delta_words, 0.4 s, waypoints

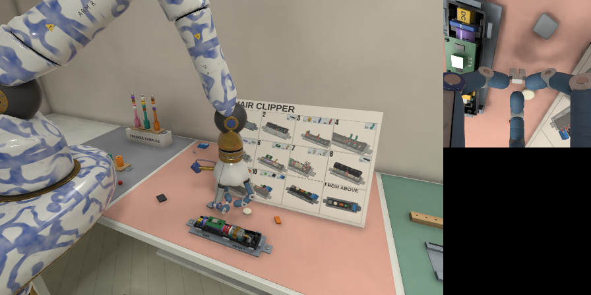R 16 433 523, 0 100 0, 63 0 78, 18, tips 0 -19 133, 15 11 132, -12 7 130. Base. Camera 467, -1 44 90, 100 2 0

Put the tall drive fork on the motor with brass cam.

R right 35 up 36 near 65 tipnear 1 cw 11 tipleft 6 close 15t500502499i497496498m500500500 B500500500
